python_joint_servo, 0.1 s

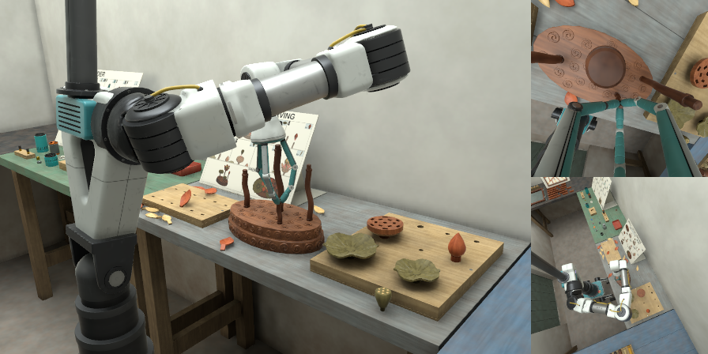R joints 116 31 -105 113 -81 88 -9, 433 -74 125, 2 -16 -99, -3 -99 15, 4, tips 0 -6 198, 7 5 200, -8 5 199. Torso joints 250. Base. Camera -327 -885 543, 63 71 -31, 74 -67 -4
arm.servo_j([2.016, 0.548, -1.831, 1.972, -1.408, 1.537, -0.165])
arm.gripper.move(0.004)
arm.move_thumb(0.000, -0.006, 0.198)
arm.move_index(0.007, 0.005, 0.200)
arm.move_middle(-0.008, 0.005, 0.199)
torso.move(0.250)
base.move(0.000, 0.000, 0.000)

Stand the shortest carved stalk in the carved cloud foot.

arm.servo_j([2.010, 0.548, -1.836, 1.973, -1.413, 1.532, -0.164])
arm.gripper.move(0.000)
arm.move_thumb(0.000, -0.003, 0.197)
arm.move_index(-0.005, 0.001, 0.195)
arm.move_middle(0.004, 0.001, 0.194)
